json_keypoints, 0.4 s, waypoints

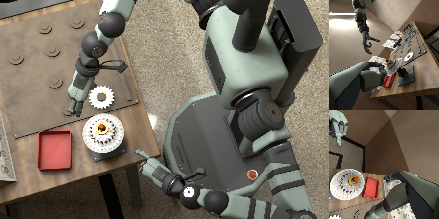R 522 -4 1109, 1 -9 -100, 73 68 -5, 81, tips 13 -11 103, 20 89 104, 5 90 105, -8 34 56. L 407 208 998, 27 -39 -88, -50 72 -48, 0, tips 27 -65 79, 24 -93 102, 4 -34 54, -8 -32 49. Base. Camera 500 597 2453, -13 -35 -93, -95 31 1
{"right": {"points": [520.2, 6.5, 1229.0, 485.4, -38.7, 1112.0, 558.5, 30.2, 1106.9], "thumb": [12.6, -10.6, 103.2], "index": [19.7, 88.9, 104.3], "middle": [5.4, 89.6, 105.3], "ring": [-8.3, 33.6, 55.6]}, "left": {"points": [374.3, 255.0, 1103.3, 402.0, 215.4, 993.0, 412.0, 201.0, 1002.5], "thumb": [27.2, -65.3, 79.2], "index": [24.3, -92.8, 101.7], "middle": [4.4, -34.1, 53.8], "ring": [-8.0, -31.5, 49.1]}, "base": [0.0, 0.0, 0.000]}

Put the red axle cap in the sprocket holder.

{"right": {"points": [500.4, 51.7, 1191.5, 469.1, 11.4, 1071.8, 530.7, 90.9, 1071.2], "thumb": [12.5, -10.3, 103.3], "index": [19.8, 89.0, 104.3], "ring": [-8.1, 33.3, 56.2]}, "left": {"points": [374.1, 254.6, 1103.0, 401.8, 215.1, 992.7, 411.8, 200.6, 1002.2], "thumb": [27.8, -65.9, 79.6], "index": [24.0, -92.9, 101.6], "middle": [4.4, -34.1, 53.7], "ring": [-8.1, -31.6, 49.8]}, "base": [0.2, 0.1, 0.000]}
